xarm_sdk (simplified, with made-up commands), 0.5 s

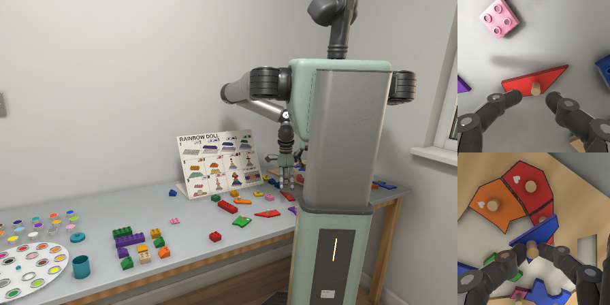R 499 -52 87, 2 6 -100, 28 96 6, 8, tips 0 -15 144, 23 86 142, 0 10 147, -23 83 143. L 278 90 72, -6 -6 -100, 99 -10 -5, 24, tips 0 22 145, 23 -102 129, 0 -20 147, -23 -102 130. Base. Camera -989 345 608, 95 1 -30, 2 -100 3
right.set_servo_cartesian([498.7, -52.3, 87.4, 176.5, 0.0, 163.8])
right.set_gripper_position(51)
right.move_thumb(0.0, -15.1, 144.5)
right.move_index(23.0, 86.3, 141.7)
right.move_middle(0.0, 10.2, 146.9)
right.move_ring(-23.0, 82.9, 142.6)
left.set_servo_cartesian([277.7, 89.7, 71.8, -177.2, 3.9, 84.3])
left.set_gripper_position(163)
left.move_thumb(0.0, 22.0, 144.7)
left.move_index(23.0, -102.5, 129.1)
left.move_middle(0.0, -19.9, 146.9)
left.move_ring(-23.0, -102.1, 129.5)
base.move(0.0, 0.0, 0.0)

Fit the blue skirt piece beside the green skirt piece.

right.set_servo_cartesian([545.3, -123.1, 85.1, 176.4, 0.2, 122.9])
right.set_gripper_position(0)
right.move_thumb(0.0, -9.8, 142.7)
right.move_index(23.0, 91.7, 138.2)
right.move_middle(0.0, 1.2, 143.5)
right.move_ring(-23.0, 83.4, 142.4)
left.set_servo_cartesian([279.5, 70.1, 57.9, -176.1, -0.1, 78.6])
left.set_gripper_position(162)
left.move_thumb(0.0, 22.2, 144.8)
left.move_index(23.0, -102.6, 129.0)
left.move_middle(0.0, -19.8, 147.0)
left.move_ring(-23.0, -101.7, 129.6)
base.move(0.1, -0.1, 0.0)
